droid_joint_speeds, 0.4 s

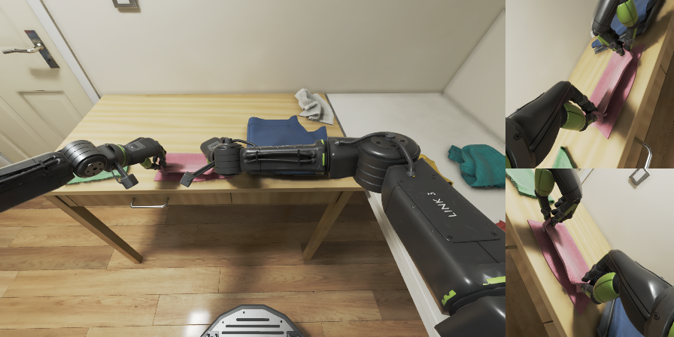R joints 79 6 -99 86 28 -58 67, 548 122 854, 29 1 -96, 81 53 25, 0, tips 17 33 124, 22 48 125, 2 47 125, -13 47 122, -27 49 109. L joints 70 69 -87 102 64 -25 6, 546 296 853, 30 0 -95, -78 58 -24, 0, tips 14 -39 125, 22 -51 126, 6 -52 127, -12 -47 122, -28 -49 109. Torso joints 379. Base. Head 0 49. Camera 101 3 1345, 66 0 -75, 0 -100 0

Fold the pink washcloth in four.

[-0.09, -0.01, -0.09, 0.06, -0.26, -0.06, 0.16, 1.00, 0.000, 0.000, 0.000, 0.000, 0.000, 0.000, 0.000, 0.000, 0.000, 0.000, 0.000, 0.000, 0.000, 0.000, 0.000, -0.22, 0.04, 0.05, 0.07, -0.45, 0.17, 0.32, 1.00, 0.000, 0.000, 0.000, 0.000, 0.000, 0.000, 0.000, 0.000, 0.000, 0.000, 0.000, 0.000, 0.000, 0.000, 0.000, 0.000, 0.000, 0.000, 0.000, 0.00, 0.00]
